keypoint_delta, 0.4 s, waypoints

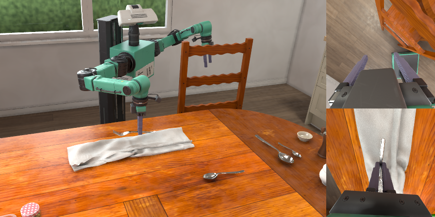R -77 739 1247, 0 100 0, 21 0 -98, 7. L 310 635 1946, 17 99 -3, -41 5 -91, 80. Camera 1552, 2 45 90, 100 -4 0

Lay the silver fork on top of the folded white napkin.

R549532509501500492503500509 L500500500
